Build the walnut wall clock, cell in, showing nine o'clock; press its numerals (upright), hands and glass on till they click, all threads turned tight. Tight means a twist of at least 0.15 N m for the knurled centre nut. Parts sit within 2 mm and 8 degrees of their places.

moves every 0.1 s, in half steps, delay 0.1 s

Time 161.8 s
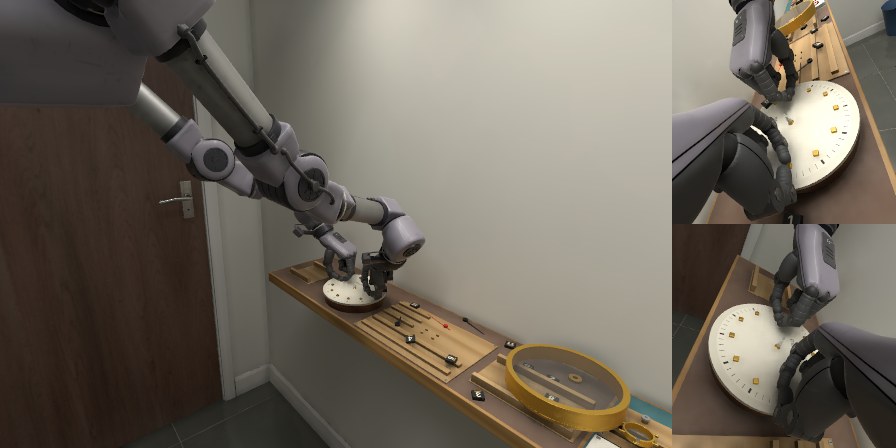C516 R522614466494600502472496596000t515540607i521550609m505545562r488543556l472540550e482527398 L503614489501600493411504545000t516463608i521447610m505456566r488459559l473461554e428527462

R497502499500502500500 L501500502500502500500
R497502499500502500500 L500500500500502500500
hold
hold
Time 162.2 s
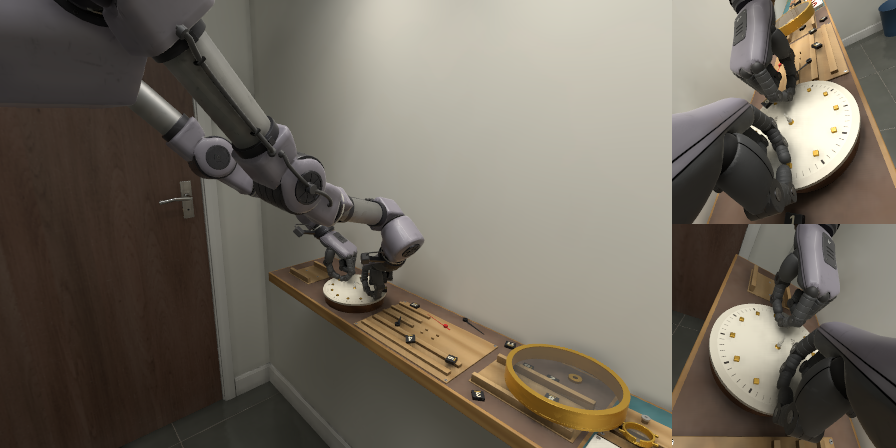C516 R522614466494600502473496596000t515540607i521550609m505545562r488543556l472540550e481528397 L503614490501600493411504546000t516463608i521447610m505456566r488459559l473461554e429526463

R500502500500498500500 L499500498500498500500
L497500499
hold
R500500500
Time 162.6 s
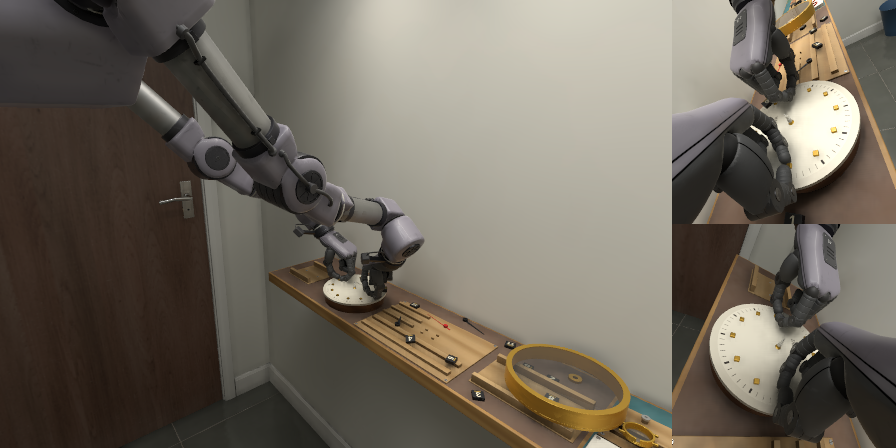C516 R522614466494600502473497596000t516540607i521550609m505545562r488543556l472540550e481528397 L503614490501600493411504545000t516463608i521447610m505456566r488459559l473461554e429527463

hold
hold
hold
R500502500498500501500 L500504500498500501500
R501504502494500502500 L500508500494500502500
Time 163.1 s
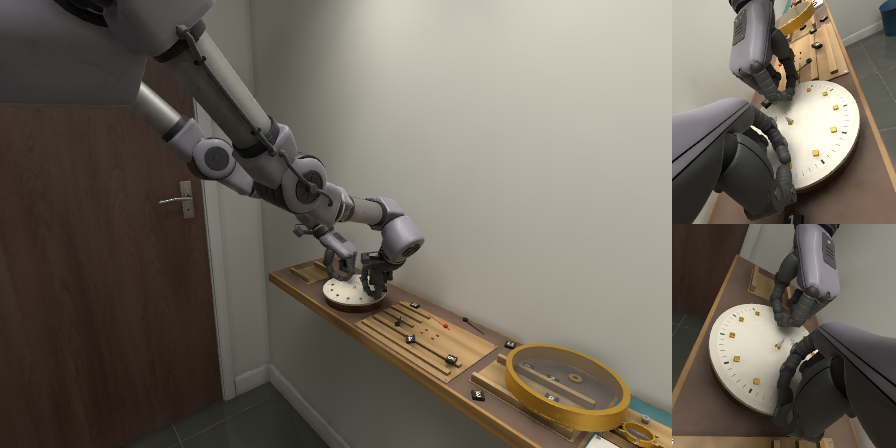C516 R522614466494600502473497596000t516540607i521550609m505545562r488543556l472540550e481528397 L503614489501600493411504545000t516463608i521447610m505456566r488459559l473461554e429527462

R501506502 L500508500t500496498
R500500500500500500500 L500498500500500500500t500495498i499504499m500500499
R496500495 Lr500499499l500500499
Li500504498m500500498
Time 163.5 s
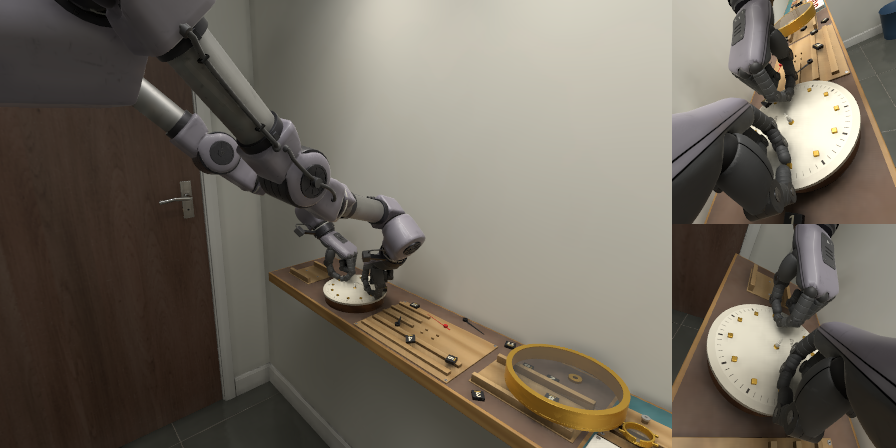C516 R522614466493600500473498596000t515540607i521550609m505545562r488543556l472540550e482527398 L503614489501600492411505545000t515463608i521448610m505456566r488458558l473461553e430525464

L500500500
hold
hold
R501500502496498501500 L499500498496496501500
